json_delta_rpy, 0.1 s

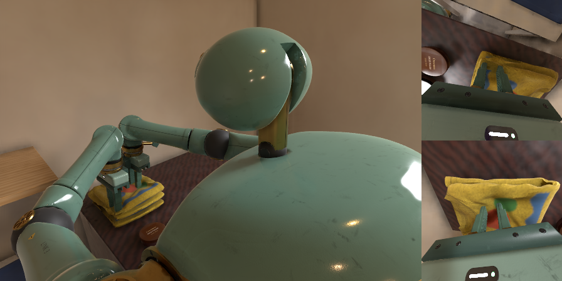R 675 -47 70, 18 3 -98, -96 -20 -18, 22. L 597 60 67, 6 7 -100, 100 7 7, 22. Base. Camera -72 265 487, 69 -64 -35, -70 -72 -6

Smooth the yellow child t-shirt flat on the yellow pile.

{"right": {"position": {"x": 0.0, "y": 0.0, "z": -0.4}}, "left": {"position": {"x": -0.4, "y": -0.2, "z": -0.3}}}
